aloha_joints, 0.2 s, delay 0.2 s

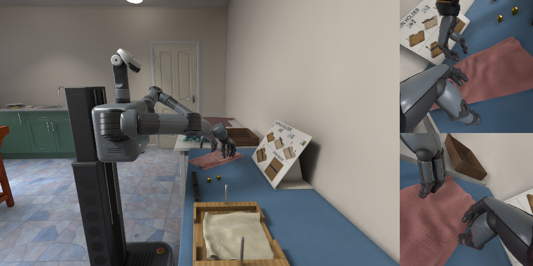R joints 92 3 -97 63 71 -37 47, 583 270 46, 1 1 -100, 68 73 1, 28, tips 17 25 123, 25 69 125, 6 69 125, -15 69 121. L joints 43 111 -67 124 106 -28 -17, 463 394 54, -6 5 -100, -82 56 8, 80, tips 17 1 124, 28 -94 125, 6 -95 125, -17 -95 121. Torso joints 596. Base. Camera 382 -912 502, 2 97 -25, 100 -3 0
[0.746, 1.945, -1.167, 2.158, 1.846, -0.494, -0.296, 0.83, 0.017, 0.001, 0.124, 0.028, -0.094, 0.125, 0.006, -0.095, 0.125, -0.017, -0.095, 0.121, 1.612, 0.049, -1.691, 1.100, 1.231, -0.652, 0.826, 0.29, 0.017, 0.025, 0.123, 0.025, 0.069, 0.125, 0.006, 0.069, 0.125, -0.015, 0.069, 0.121, 0.596, 0.000, 0.000, 0.000]

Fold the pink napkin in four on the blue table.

[0.762, 1.881, -1.145, 2.142, 1.792, -0.533, -0.256, 0.84, 0.017, 0.001, 0.123, 0.028, -0.095, 0.125, 0.006, -0.095, 0.125, -0.017, -0.094, 0.121, 1.599, 0.122, -1.696, 1.171, 1.185, -0.658, 0.878, 0.29, 0.017, 0.025, 0.123, 0.025, 0.069, 0.125, 0.006, 0.069, 0.124, -0.015, 0.069, 0.121, 0.596, 0.000, 0.000, 0.015]
